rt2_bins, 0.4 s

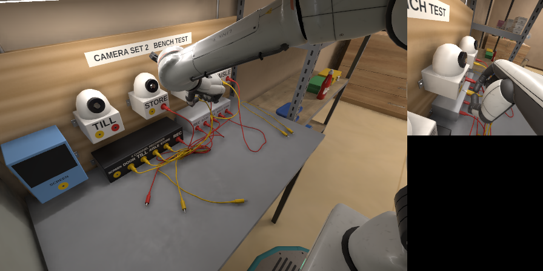R 723 -57 984, 39 -19 -90, -4 -98 19, 0, tips 25 54 155, 27 80 157, 9 65 88, -14 61 78, -31 60 71. Base. Camera 240 401 1344, 55 -55 -63, -71 -71 0

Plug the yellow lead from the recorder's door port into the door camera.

0 137 128 128 128 129 127 255 128 130 127 128 126 127 128 127 128 128 128 128 128 128 128 128 128 128
